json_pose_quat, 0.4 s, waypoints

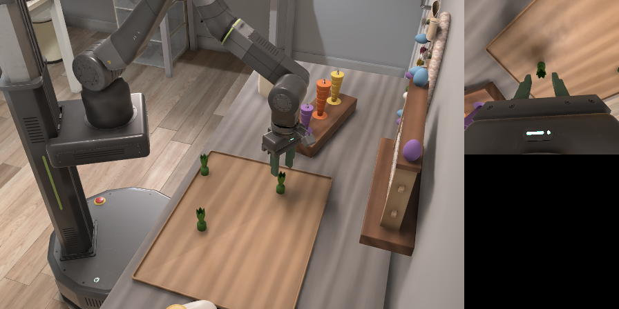R 517 -383 96, 0 0 -100, -87 -50 0, 42. Base. Camera 229 -1293 934, 13 76 -64, 98 -18 -1
{"arm": {"position": [0.517, -0.383, 0.096], "rotation": [0.000, 0.865, -0.502, 0.001], "gripper": 0.042}, "base": [0.000, 0.000, 0.000]}

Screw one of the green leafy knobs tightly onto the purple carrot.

{"arm": {"position": [0.518, -0.384, 0.020]}}
